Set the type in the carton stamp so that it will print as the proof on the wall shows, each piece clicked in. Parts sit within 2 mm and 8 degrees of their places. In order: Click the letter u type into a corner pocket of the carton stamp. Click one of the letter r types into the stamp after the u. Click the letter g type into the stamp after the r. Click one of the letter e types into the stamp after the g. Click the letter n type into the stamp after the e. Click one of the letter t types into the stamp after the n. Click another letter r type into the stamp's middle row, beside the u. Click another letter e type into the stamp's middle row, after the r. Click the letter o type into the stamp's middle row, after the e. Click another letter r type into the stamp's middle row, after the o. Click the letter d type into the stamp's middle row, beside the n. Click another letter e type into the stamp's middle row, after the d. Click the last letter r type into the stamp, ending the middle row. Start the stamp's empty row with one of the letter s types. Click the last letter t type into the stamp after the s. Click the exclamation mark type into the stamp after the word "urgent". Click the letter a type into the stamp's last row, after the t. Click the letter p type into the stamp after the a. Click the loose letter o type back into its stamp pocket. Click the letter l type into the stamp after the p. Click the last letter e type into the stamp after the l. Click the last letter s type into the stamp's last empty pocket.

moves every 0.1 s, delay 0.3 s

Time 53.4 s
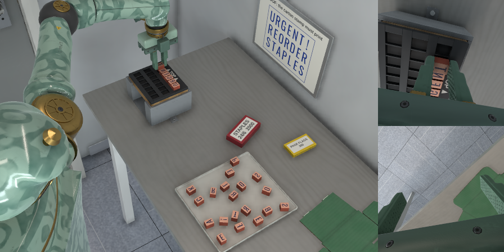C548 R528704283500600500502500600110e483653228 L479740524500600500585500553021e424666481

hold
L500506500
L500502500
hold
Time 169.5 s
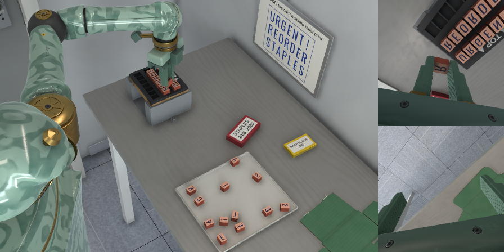C548 R528704283500600500502500600110e483653228 L484729498500600499555501583021e416672480

L480513533502519500500
L488512520501514500500
L494507510501507500500
hold
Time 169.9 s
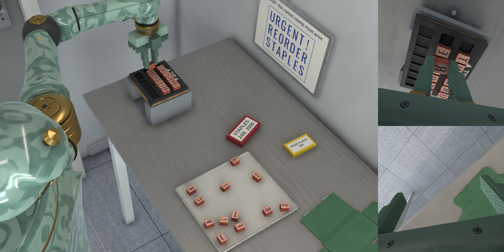C548 R528704283500600500502500600110e483653228 L471734519500600499580501560021e412675479

L500500500
hold
L500501500
L500506501
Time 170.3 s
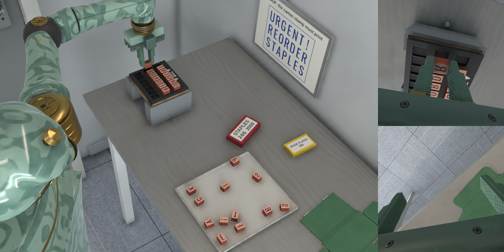C548 R528704283500600500502500600110e483653228 L469736523500600500585501552021e412677479

L500511501
L500512501
L500509500
L500504500
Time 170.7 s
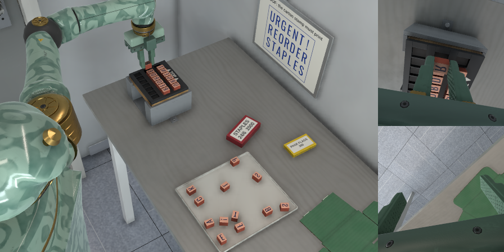C548 R528704283500600500502500600110e483653228 L469739523500600500585501552021e413677479

hold
L500501500
hold
L500501500
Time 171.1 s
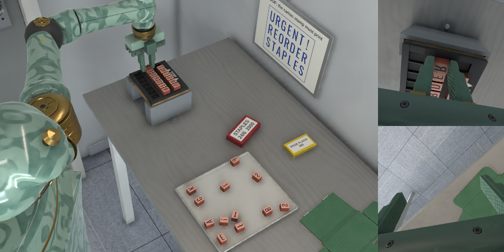C548 R528704283500600500502500600110e483653228 L469742523500600500585501552021e413677479

L500506500
L500511500
L500510500
L500509500
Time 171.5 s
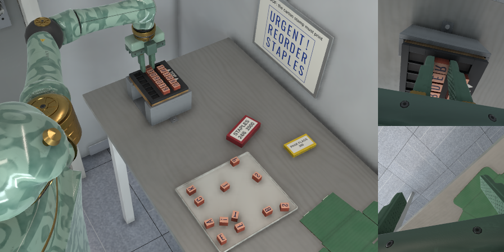C548 R528704283500600500502500600110e483653228 L469743523500600500585500552021e413677479

L500505500
L500502500
L500501500
hold
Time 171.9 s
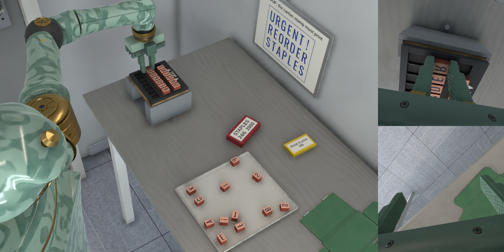C548 R528705283500600500502500600110e483653228 L469743523500600500585500552021e413677479

hold
L500501500500500500510
L500501500500500500506
hold
hold
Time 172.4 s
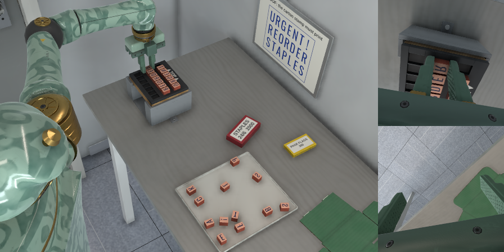C548 R528704283500600500502500600110e483653228 L469743523500600500585500552021e413677479

L499493499
L499482500
L506479492500503500500e499499500
L518486479499507500500e502500500
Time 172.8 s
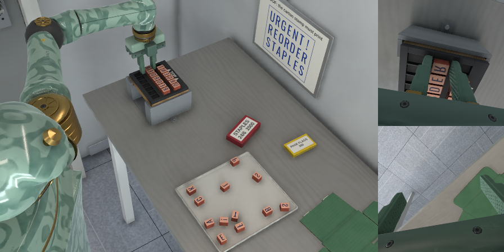C548 R528704283500600500502500600110e483653228 L469743523500600500585500552027e413677479

L531495466500512500500e508500502
L539501457500517500500
L542503452500520500500
L542505451499520500500
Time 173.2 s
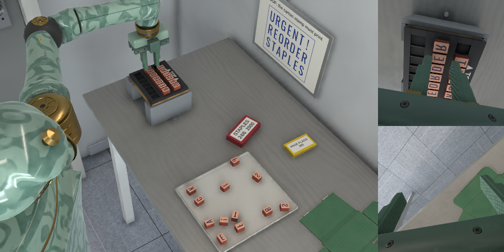C548 R528704283500600500502500600110e483653228 L476736515500600500590500544027e414677479

L542506451499520500500
L543507451499520500500
L543508451500520500500
L542508452500520500500
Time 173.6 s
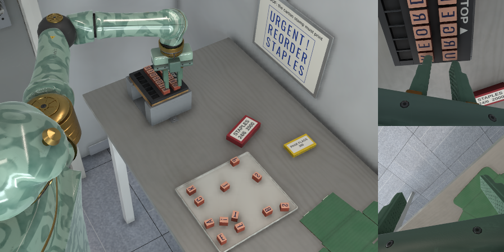C548 R528704283500600500502500600110e483653228 L492738498500600500598500520027e421676481

L542508452499520499500
L542509452499520499500
L542510452500520499500
L542510452500520499500e551500486
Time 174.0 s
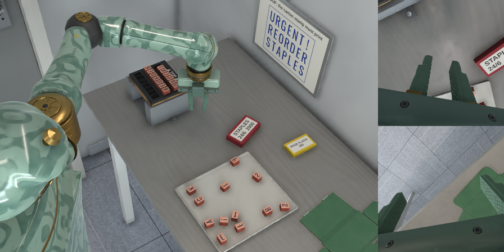C548 R528704283500600500502500600110e483653228 L511742477499600500600501490027e437675482

L542510452499520499500
L542510453500520499500
L539512456500520499500
L536512460500520499500
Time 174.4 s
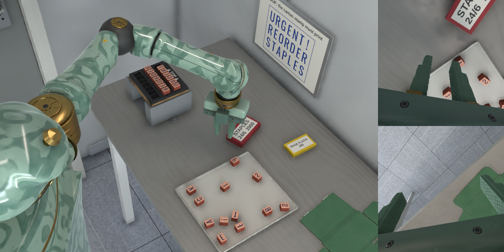C548 R528704283500600500502500600110e483653228 L531747455499600500591500458027e464675475

L528512469500518499500
L519511479500514499500
L510509490500508499500
L504503497
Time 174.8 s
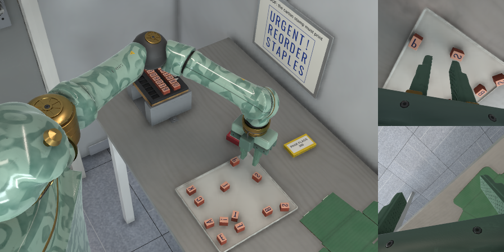C548 R528704283500600500502500600110e483653228 L545751439499600500577501436027e479678467

L501500500
hold
hold
L500510503
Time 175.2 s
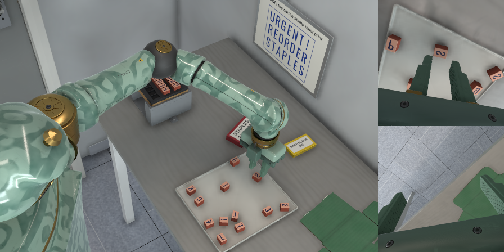C548 R528704283500600500502500600110e483653228 L549755435500600500570500428027e485680462

L501519505
L501520503
L501514501
L500509500
L499505500
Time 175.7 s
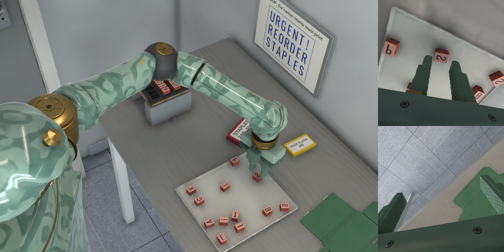C548 R528704283500600500502500600110e483653228 L549759436500600500570500429027e485682461

L500502500
hold
hold
L499500500500500500473
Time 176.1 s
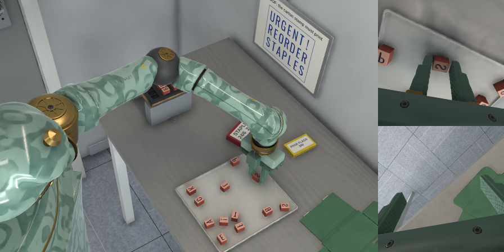C548 R528704283500600500502500600110e483653228 L550763436500600500570500429027e486684460

hold
hold
hold
hold
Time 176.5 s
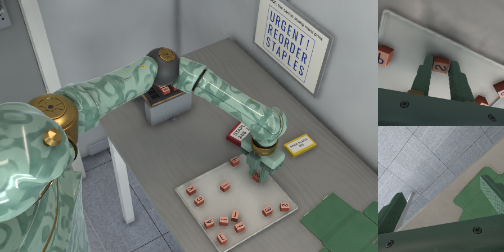C548 R528704283500600500502500600110e483653228 L550764436500600500570500429021e486685460

hold
L499486500e499490502
L498472501500499500500
L492462507500497500500
L482462514500495501500
L468463526500492501500
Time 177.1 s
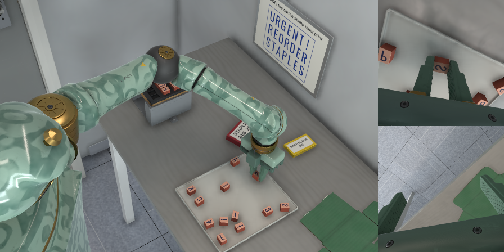C548 R528704283500600500502500600110e483653228 L550760436500600500570500429021e486683461

L456468535500490501500
L448475541499487501500
L446481543499484501500
L445486544500481501500
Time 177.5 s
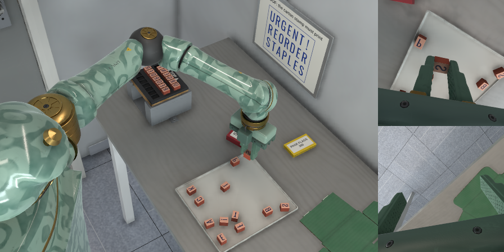C548 R528705283500600500502500600110e483653228 L540744444500600500576500436021e477676468

L445490544500478501500
L445493544500474501500
L444495545500471501500e439506504
L444497545500468501500e441508498
